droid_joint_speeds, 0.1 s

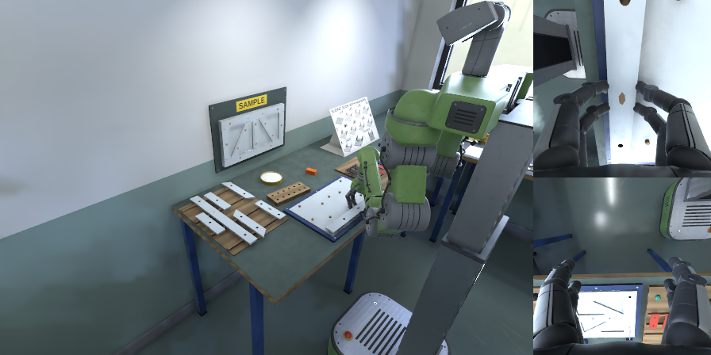R joints 80 -20 92 41 119 149 -52, 149 -601 129, 0 0 -100, 0 100 0, 126, tips 18 -74 147, 18 74 147, -18 74 147, -18 -74 147. L joints -48 -30 59 86 116 153 -17, 297 -41 37, 0 0 -100, 100 0 0, 34, tips 18 25 146, 18 -25 146, -18 -25 146, -18 25 146. Torso joints 684. Base. Camera -185 959 809, 63 -59 -51, -68 -73 0

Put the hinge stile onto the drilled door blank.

[0.00, -0.01, -0.09, 0.07, 0.05, -0.06, 0.05, 0.00, 0.000, 0.000, 0.000, 0.000, 0.000, 0.000, 0.000, 0.000, 0.000, 0.000, 0.000, 0.000, 0.01, 0.01, -0.07, -0.05, 0.24, -0.28, 0.23, 0.85, 0.000, 0.000, 0.000, 0.000, 0.000, 0.000, 0.000, 0.000, 0.000, 0.000, 0.000, 0.000, 0.025, 0.000, 0.000, 0.00]
